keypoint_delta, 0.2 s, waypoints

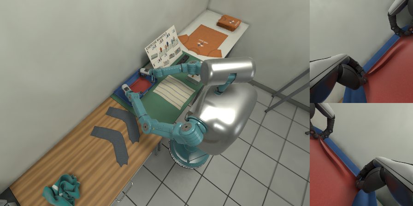R -147 1029 867, -42 89 21, -79 -47 40, 0, tips 16 39 123, 21 54 124, 4 53 125. L -277 1029 705, -29 88 36, 56 47 -68, 1, tips 16 -40 122, 21 -57 124, 4 -56 124. Base. Camera 1064, -1 87 49, 100 1 0

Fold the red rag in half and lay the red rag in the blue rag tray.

R498502500500500502500500502t500505498i499496498m500498499 L498503501496498503501502497t500496499i500503499m500501500
